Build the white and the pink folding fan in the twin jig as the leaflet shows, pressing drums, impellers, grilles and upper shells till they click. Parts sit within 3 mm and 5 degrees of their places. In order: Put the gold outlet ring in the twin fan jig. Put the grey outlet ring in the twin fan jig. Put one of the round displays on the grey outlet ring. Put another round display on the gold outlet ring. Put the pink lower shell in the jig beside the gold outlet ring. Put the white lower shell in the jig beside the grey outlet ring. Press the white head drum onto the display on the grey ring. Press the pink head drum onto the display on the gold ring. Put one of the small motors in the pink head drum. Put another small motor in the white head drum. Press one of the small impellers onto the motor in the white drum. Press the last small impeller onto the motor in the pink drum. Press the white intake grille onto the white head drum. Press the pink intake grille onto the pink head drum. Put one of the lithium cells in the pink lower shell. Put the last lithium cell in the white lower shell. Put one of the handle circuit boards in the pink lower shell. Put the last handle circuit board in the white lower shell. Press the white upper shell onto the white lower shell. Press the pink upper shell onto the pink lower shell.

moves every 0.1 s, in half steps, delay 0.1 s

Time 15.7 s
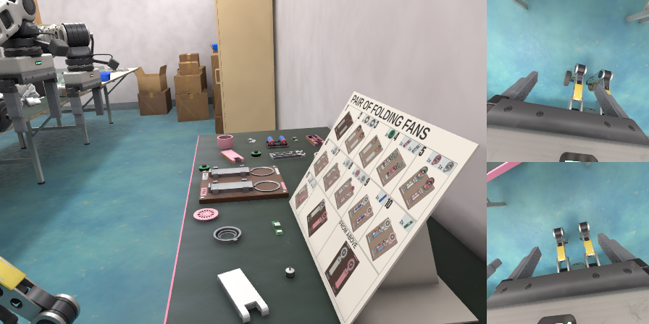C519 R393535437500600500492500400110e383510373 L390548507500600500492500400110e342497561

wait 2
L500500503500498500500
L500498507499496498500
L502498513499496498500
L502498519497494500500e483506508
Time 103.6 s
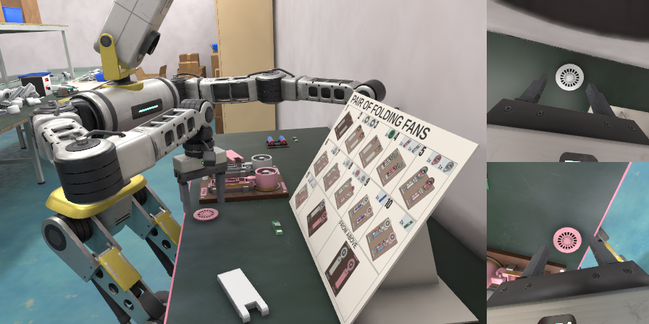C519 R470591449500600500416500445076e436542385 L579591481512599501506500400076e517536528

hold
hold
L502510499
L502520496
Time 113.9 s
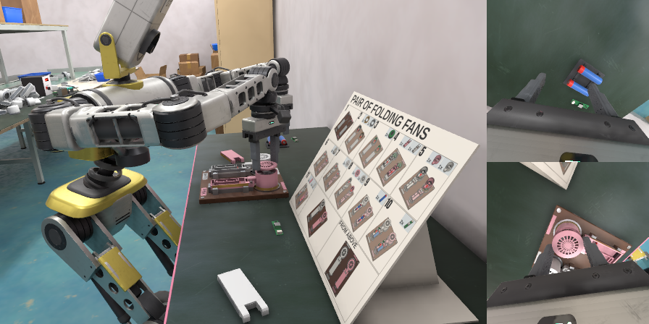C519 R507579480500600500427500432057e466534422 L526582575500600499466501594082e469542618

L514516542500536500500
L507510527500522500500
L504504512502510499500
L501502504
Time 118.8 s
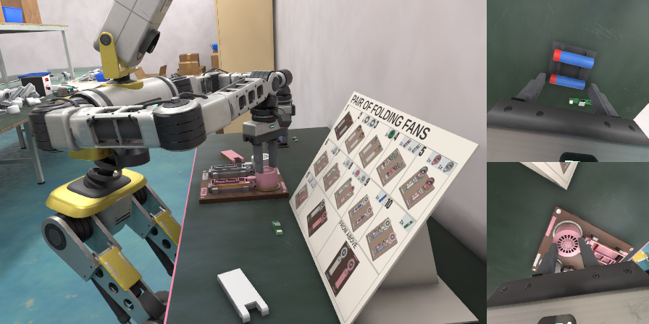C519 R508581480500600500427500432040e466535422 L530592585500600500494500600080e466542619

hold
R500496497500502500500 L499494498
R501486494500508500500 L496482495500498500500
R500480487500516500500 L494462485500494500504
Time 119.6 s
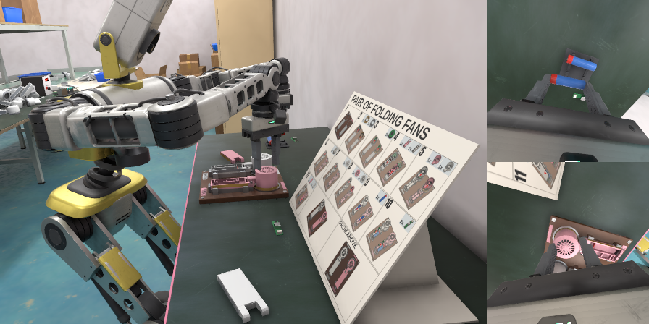C519 R508577475500600500413500451052e464533418 L526580578501600500483500599064e469541618

R504500442500572500500 L457480398498460501500
R503502440500574500500 L454494397500458503500
R503502440500576500500 L454502397500456503500
R503500440500576500500 L455502396498456501500
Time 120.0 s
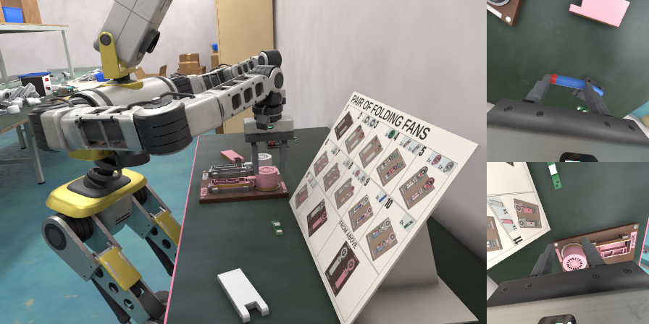C519 R509577462500600500400500504052e460533410 L517574556500600501454500589064e478538614

R501500442500574500500 L455502396497458500500
R503500440500574500500 L454502395498458501500e576472438
R504502442500574500500 L454502395498458501500
R504502442500574500500 L455500396500458500500
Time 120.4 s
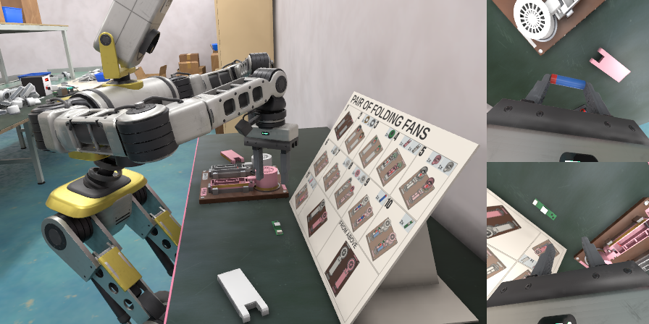C519 R509577449500600500418500558052e455534402 L507574534500600501428500570064e494534603

R504506442498574501500e481496477 L455500396498458501500
R503512443500572503500e478498477 L455500396498456501500
R503514450500562500500 L455502396498456501500
R503514463500548500500 L454504395498458501500
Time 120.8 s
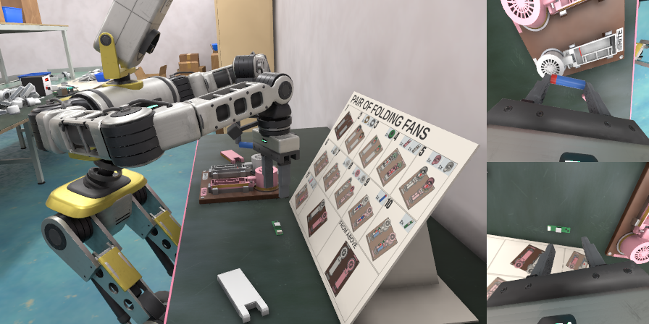C519 R510579436500600500462500592052e450534397 L497574511501600501410500543064e510526581

R502510476500532500500 L454508395498458501500e530470376
R501506484500518500500 L458518399498458501500e517476378
L462532409497462500500
L468540424497470500500
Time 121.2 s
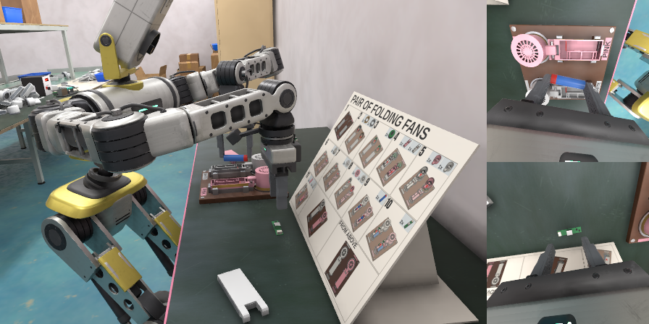C519 R511581430500600501488499599052e448534395 L487576489500600501401500512064e517520554

L478534447498478501500
L487522470498488501500
L496510488
hold
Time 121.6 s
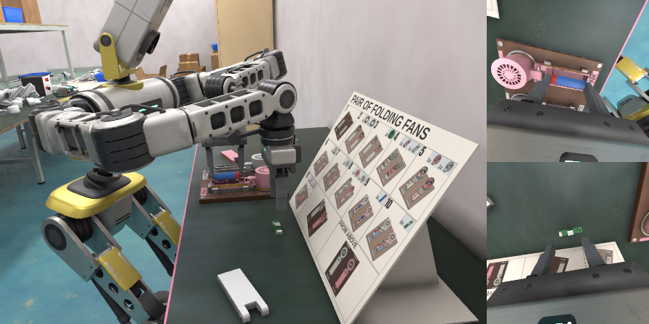C519 R511581430500600500488500599052e448534394 L482583477500600501400500495064e517522540

hold
L500504500500498500500
L499510498
L500514500
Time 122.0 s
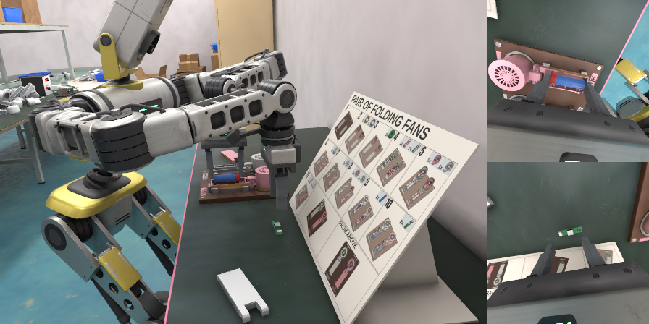C519 R511581430500600500488500599052e448534395 L482584477500600500400500494064e517522539

L500514500
L500512500
L500508500
L500504500
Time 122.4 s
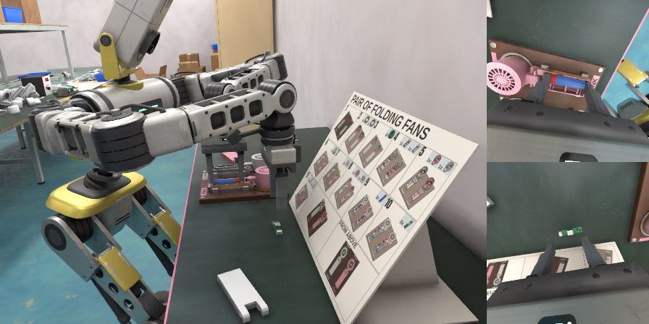C519 R511581430500600500488500599052e448534395 L482587477500600500400500494064e517524539

hold
hold
L500500500500500500514
L500500500500500500508
hold
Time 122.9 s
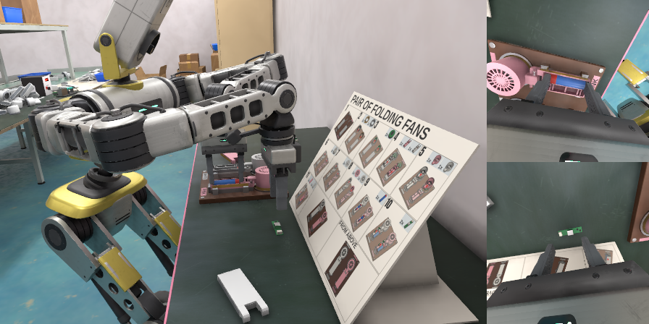C519 R511581430500600500488500599052e448534395 L482587477500600500400500494069e518524539

hold
L500498500
L502486503500502500500
L506472508500504500500
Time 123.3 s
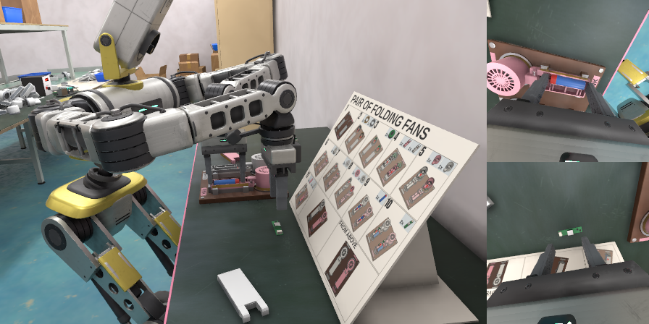C519 R511581430500600500488500599052e448534395 L482587477500600500400500494072e518524539

L515460521500512500500
L527456537500522500510
L541470555500532500500e498492574
L551488569500540500500
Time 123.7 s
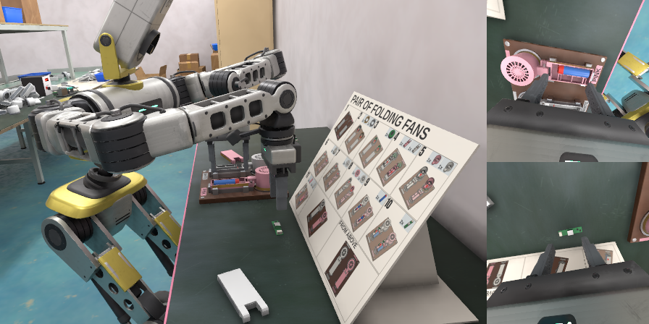C519 R511581430500600500488500599052e448534394 L485579481500600500400500504077e517521546

L556496578502544499500
L557500580502546499500
L558500579500546500500
L558500579500546500500
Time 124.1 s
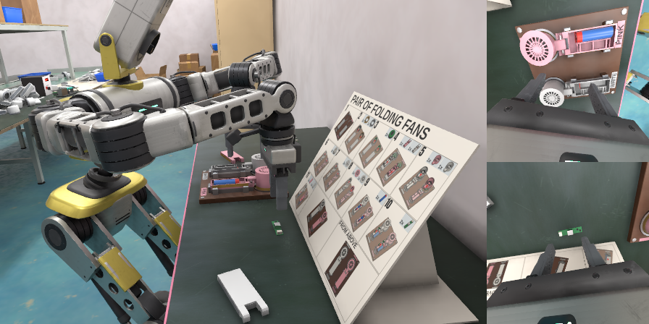C519 R511581430500600500488500599052e448534394 L497577498500600500407500536082e515525567

L558500579502548499500
L558500579502548499500e460518577
L558500579502546499500e456514572
L558500579502546499500e456512562
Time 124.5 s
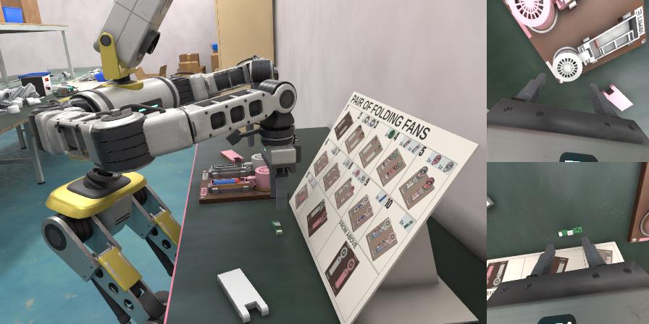C519 R511581430500600500488500599052e448534394 L510577515500600500425500566082e507530587

R500500500 L558500579500546500500
L557500580500548500500
L557500580502548499500
L558502579502546499500
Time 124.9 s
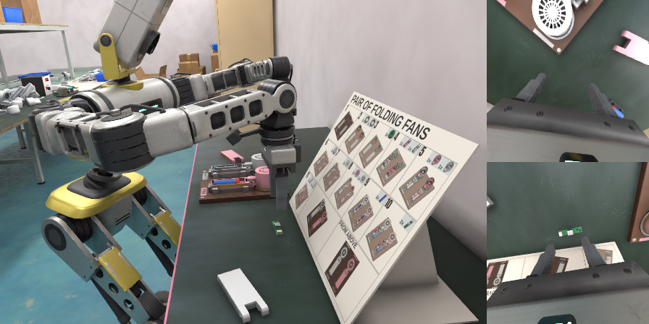C519 R511581430500600500488500599052e448534394 L523577533499600499452500588082e498534599

L558508579500546500500
L558512579500546500500
L552516571502544499500
L545518561502538499500
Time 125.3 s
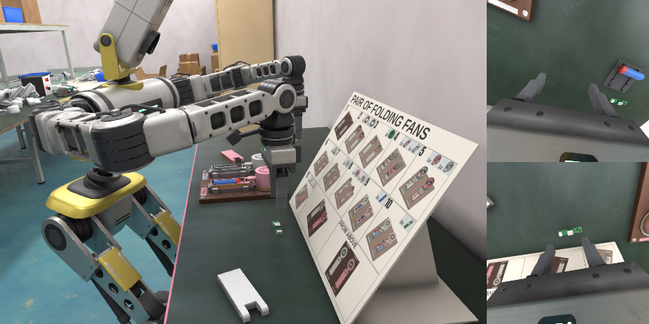C519 R511581430500600500488500599052e448534394 L536579550499600500485500599082e491536605

L532514543500526497500
L519510526500516497500
L508504511
L502502503500502500500
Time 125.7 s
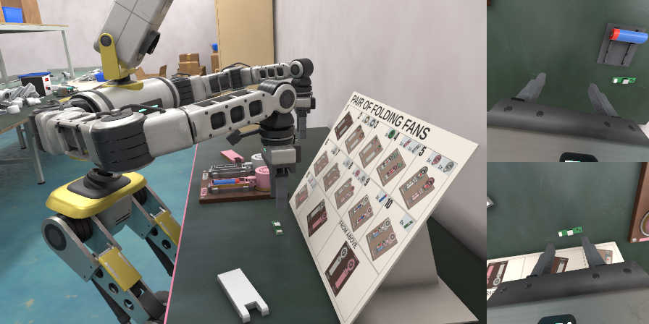C519 R511581430500600500488500599052e448535395 L543582560500600500506500600082e489537607

L500500500
hold
B499500501
B490500511
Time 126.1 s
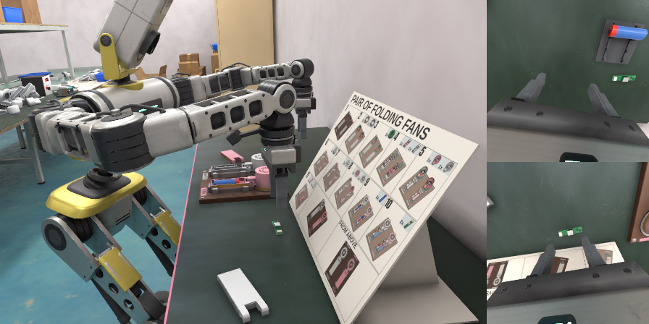C519 R511581430500600500488500599052e448534395 L544582561500600500507500600082e489537607

B475499528
B462499542
R498496504 L498498504 B460499545
B468499536
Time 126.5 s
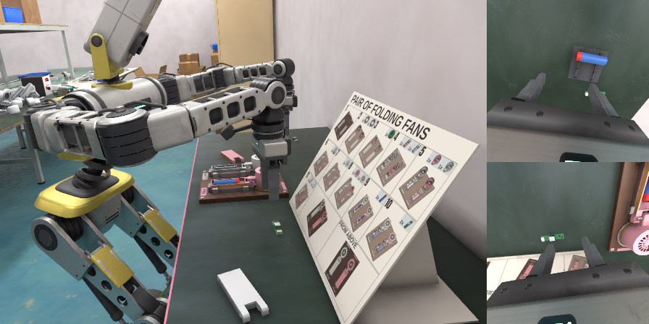C519 R506581445500600500479500598052e447535402 L527582578500600500498500600082e473537617

R502502499 B484499519
R501504494 L502500496
L504502495
hold
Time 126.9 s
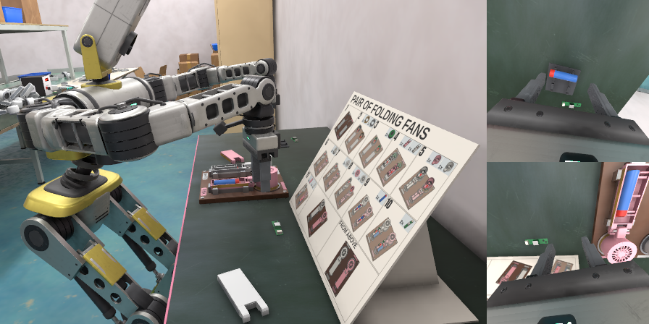C519 R503581452500600500474500597052e446534408 L517582586500600500493500600082e456537625

hold
hold
L505524496500502500500
L510546493
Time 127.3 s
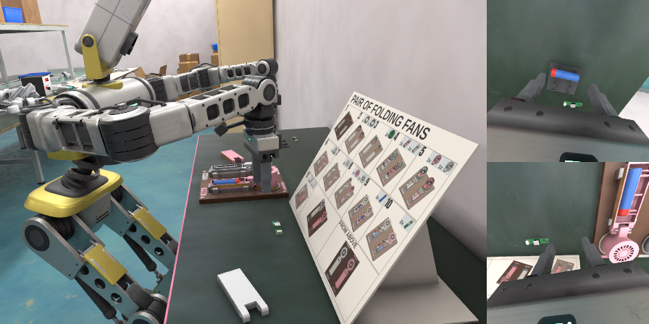C519 R503581452500600500474500597052e446535408 L518583586500600500493500600082e457537624

L506546495500502500500
L502532499
L500518500
L500510500
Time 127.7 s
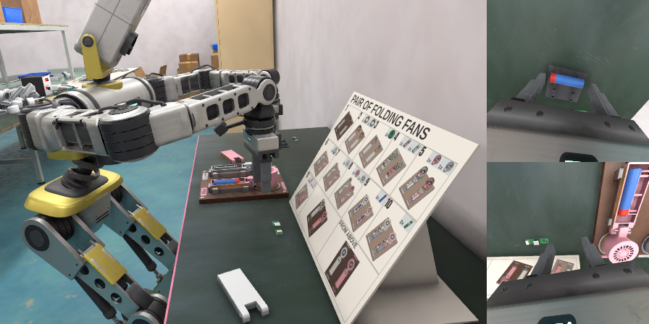C519 R503581452500600500474500597052e446535408 L519591585500600500494500600082e458538624

hold
hold
hold
L500500500500500500475
hold
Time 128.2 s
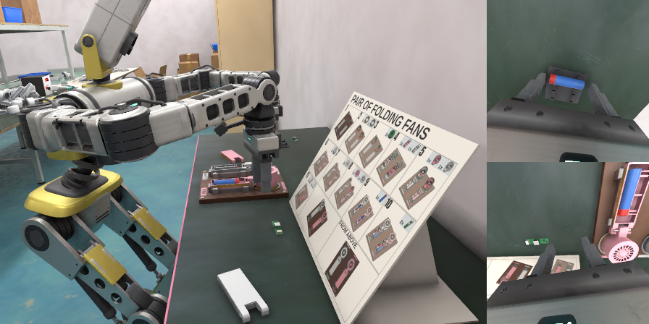C519 R503581452500600500474500597052e446535408 L519592585500600500494500600082e458539624

hold
hold
R500500497500496500500 L499494498
R502500496500488500500 L498484497
R502500493500472500500 L493468490500494500504
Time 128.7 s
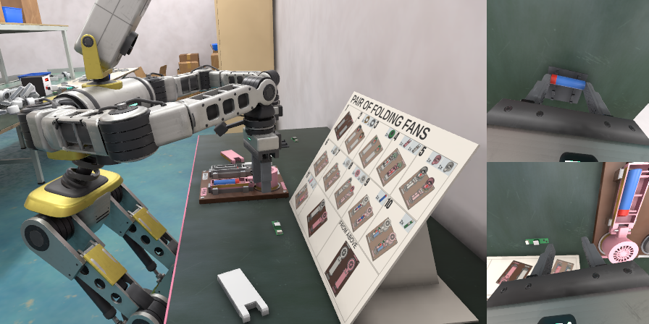C519 R503581452500600500473500596052e446535408 L519592585500600500494500600064e458539624

R503500488500454500500 L485450479500486500500
R505500484500440500500 L474450462500476500500
R506500481500430500500 L462466446500468500500
R507500480500424500500 L455482436500462503500
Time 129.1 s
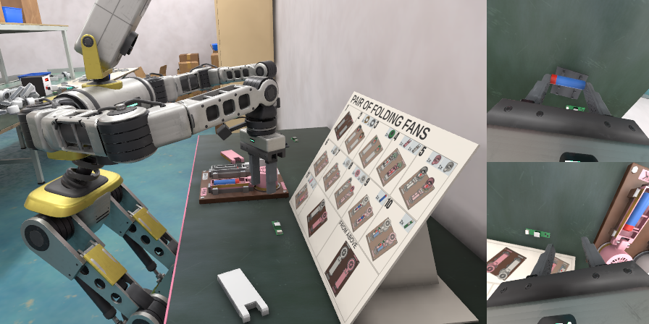C519 R504581449500600500444500583052e446535407 L515583580501600500484500599064e458537624

R507500480500422500500 L453492430498458501500
R507500480500422500500 L455498426500456500500
R506500478500422500500 L456500423500456500500
R506500478500424500500 L456500423498456501500e534490475
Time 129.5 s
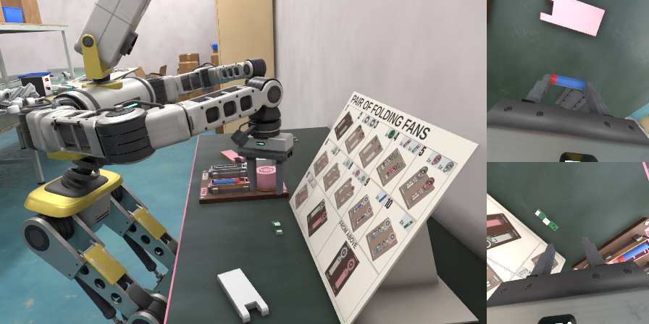C519 R506581445499600500407499538052e445535406 L505580565501600500455500589064e462537622

R506500481502424499500 L458502424498456501500e537486473
R507500480502422499500 L463500423498456501500e544488465
R507500480499422498500 L463500420498456501500e549490456
R507502480499422498500 L463500420500456500500e552486449
